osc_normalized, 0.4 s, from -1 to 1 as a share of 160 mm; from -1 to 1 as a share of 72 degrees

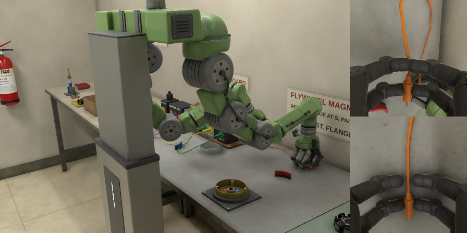R 598 -148 -2, 0 0 -100, 99 -17 0, 8, tips 18 -13 130, 18 11 130, -18 13 131, -18 -12 131. L 533 6 89, 45 -30 -84, 84 -18 52, 0, tips 18 5 128, 18 -4 129, -18 -11 128, -18 10 128. Base. Camera -535 -1055 673, 48 82 -30, 85 -52 -5

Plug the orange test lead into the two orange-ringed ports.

[0.000, 0.000, 0.000, 0.000, 0.000, 0.000, 1.00, 0.000, 0.031, 0.000, 0.000, -0.035, 0.000, 0.000, 0.013, 0.001, 0.000, -0.014, 0.001, 0.000, 0.000, 0.000, 0.000, 0.000, 0.000, 1.00, 0.000, 0.000, 0.000, 0.000, 0.000, 0.000, 0.000, 0.000, 0.000, 0.000, 0.000, 0.000, 0.000, 0.000, 0.000]
